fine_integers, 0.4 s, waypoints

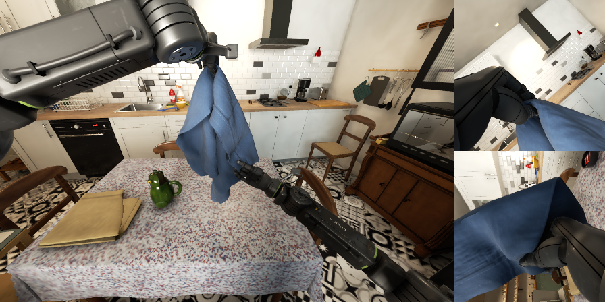R 553 -66 295, 1 79 61, 90 26 -35, 0, tips 12 35 106, 18 43 106, 2 43 107, -11 38 102, -23 40 91. L 590 5 559, 71 -15 -69, -68 14 -72, 0, tips 13 -33 104, 18 -43 106, 3 -40 106, -10 -38 103, -23 -40 92. Base. Head -3 29. Camera 145 -5 563, 87 -4 -48, -5 -100 0
55292,-6646,29530,-8178,-5027,-10418,0,1159,3466,10565,1836,4312,10583,241,4278,10667,-1067,3828,10218,-2343,4022,9136,59038,539,55915,-15861,19408,-8308,0,1347,-3297,10417,1810,-4334,10588,283,-4044,10630,-1014,-3783,10262,-2273,-3979,9187,0,0,0,-489,5008

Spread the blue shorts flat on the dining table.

53835,-12123,34241,-8764,-7745,-10502,0,1889,7966,7721,1471,1782,9205,484,2801,9851,-1051,3827,10164,-2334,4018,9136,58632,1920,54307,-16241,19873,-7730,0,1907,-7049,7939,1500,-1902,9277,493,-2703,9790,-1011,-3765,10253,-2271,-4045,9181,0,0,0,-497,5025
